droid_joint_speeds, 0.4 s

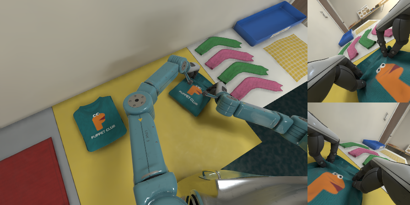R joints 52 15 -72 98 -1 -94 114, 534 -44 22, 30 23 -93, 76 -64 9, 2, tips 16 39 124, 23 51 126, 4 60 124. L joints 76 17 -82 56 90 -41 -19, 618 41 22, -6 -11 -99, -64 77 -4, 4, tips 15 -33 125, 22 -53 126, 3 -52 126. Torso joints 269. Base. Camera 189 265 722, 38 -1 -92, -3 -100 0

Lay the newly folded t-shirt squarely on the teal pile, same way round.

[0.02, -0.01, -0.05, -0.02, -0.10, -0.01, 0.01, 0.90, -0.006, -0.082, 0.026, 0.008, 0.082, 0.024, -0.001, 0.043, 0.007, -0.05, 0.07, 0.05, 0.10, 0.01, 0.10, -0.04, 0.90, -0.006, 0.088, 0.026, 0.006, -0.082, 0.024, -0.001, -0.071, 0.014, 0.000, 0.000, 0.000, 0.000]
